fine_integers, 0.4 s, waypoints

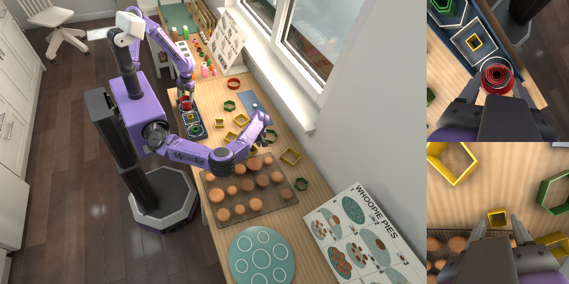R 513 -319 899, 0 0 -100, 100 5 0, 56. L 328 146 936, -15 -11 -98, -58 81 0, 69. Base. Camera -15 -883 1928, 28 53 -80, 89 -46 0
51325,-31885,89948,-21618,-22794,-18,5616,32846,14567,93645,9077,-28252,848,6880,0,0,0

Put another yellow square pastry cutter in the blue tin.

51343,-31892,88170,-21630,-22790,-26,5616,33143,14638,91217,9090,-28238,858,5699,1,1,-2
